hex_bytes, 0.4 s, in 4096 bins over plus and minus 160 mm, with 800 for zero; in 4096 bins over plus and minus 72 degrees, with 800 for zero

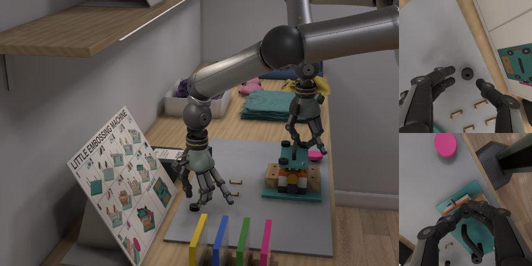R 309 634 1599, 1 100 0, 76 -1 -64, 17, tips 0 -16 143, 23 12 145, 0 19 146, -23 84 143. L -11 714 1403, -1 100 0, -72 0 69, 40, tips 0 29 145, 23 -28 147, 0 -28 147, -23 -103 129. Base. Camera 765, 0 35 94, 100 1 0

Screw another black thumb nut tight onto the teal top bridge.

7F78008078008007D3FB8800800800800800800800800800800800800800800800800800800B02800800800800800800800800800800800800800800800
